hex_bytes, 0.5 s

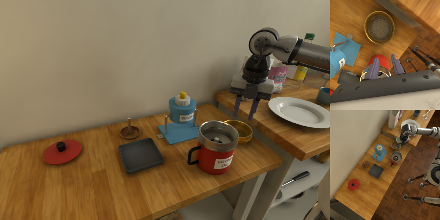R 260 325 518, -1 100 0, 92 1 -39, 34. Camera 474, 1 52 85, 100 -3 0

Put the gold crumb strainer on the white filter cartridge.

B57A1FAF3800800800AFE
